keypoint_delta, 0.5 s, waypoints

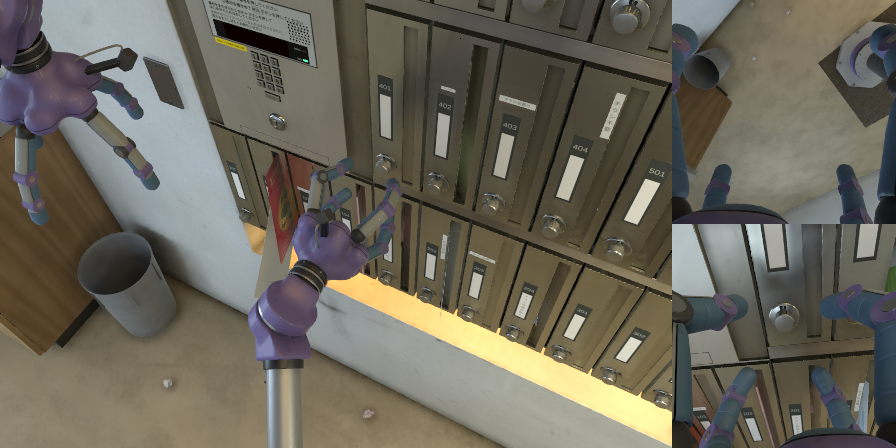R -10 792 651, 50 0 87, 54 78 -31, 99, tips 0 -59 179, 59 0 179, 0 59 179, -59 0 179. L -413 616 596, 0 100 0, 90 0 -43, 195, tips 0 110 179, 110 0 179, 0 -110 179, -110 0 179. Camera 1881, -6 80 59, 100 8 0

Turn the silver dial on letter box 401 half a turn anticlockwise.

R468500444497496501501504498t500500500i501500500m500501500r499500500 L500500500500500500500500500
